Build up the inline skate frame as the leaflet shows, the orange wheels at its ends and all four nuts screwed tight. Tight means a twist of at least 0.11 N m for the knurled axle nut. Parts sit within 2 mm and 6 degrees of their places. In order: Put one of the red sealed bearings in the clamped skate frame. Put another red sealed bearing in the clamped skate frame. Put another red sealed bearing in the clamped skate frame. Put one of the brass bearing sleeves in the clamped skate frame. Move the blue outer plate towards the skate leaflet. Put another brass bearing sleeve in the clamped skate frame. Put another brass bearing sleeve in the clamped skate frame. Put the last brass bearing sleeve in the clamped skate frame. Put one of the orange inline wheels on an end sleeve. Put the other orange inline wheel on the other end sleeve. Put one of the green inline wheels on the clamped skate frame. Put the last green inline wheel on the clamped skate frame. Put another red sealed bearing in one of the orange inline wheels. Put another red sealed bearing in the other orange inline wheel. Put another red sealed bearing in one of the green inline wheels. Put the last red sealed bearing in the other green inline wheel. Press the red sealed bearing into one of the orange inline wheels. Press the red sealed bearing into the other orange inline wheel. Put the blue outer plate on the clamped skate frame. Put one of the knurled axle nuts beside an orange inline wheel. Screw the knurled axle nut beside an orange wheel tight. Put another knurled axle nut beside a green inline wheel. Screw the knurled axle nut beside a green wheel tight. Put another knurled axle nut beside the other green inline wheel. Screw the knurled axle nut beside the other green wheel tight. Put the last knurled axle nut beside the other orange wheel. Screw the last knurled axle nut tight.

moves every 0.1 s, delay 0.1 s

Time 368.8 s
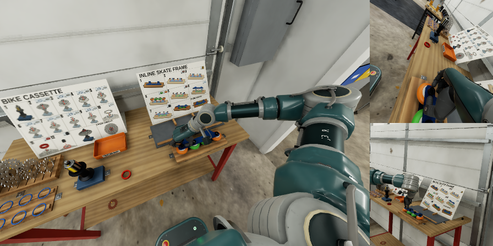C548 R497634328501600501401501486014t517526606i517567608m507543574r490541564l478540558e591556311 E477548

R498499497499449500500r500499501l501500501
R498499497500445500500e461506525
R498500497500444500500
R499499498500443500500e454501523
R500500497500443499500
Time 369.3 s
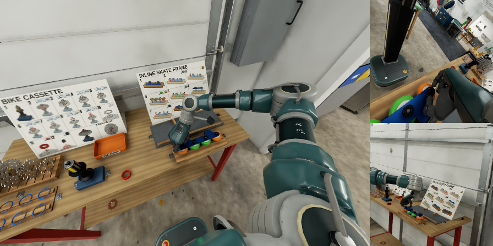C549 R496634328499600501458500409014t517526606i517567608m507543574r490540566l479539560e571560323 E477548

R500500498500443499500e453497517
R500500498500443498500
R501499498501443498500
R501500498501448499500e469494507
R501500499501468499500
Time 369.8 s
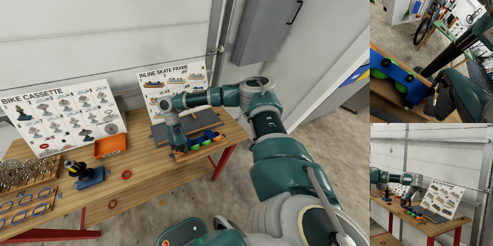C549 R497633327500600499555500417014t517526606i517567608m507543574r490540566l479539560e551558329 E477548

R500499500501488499500
hold
R500500499
Rt500503500i500496500
R499500498501501500500t501505500i501494500
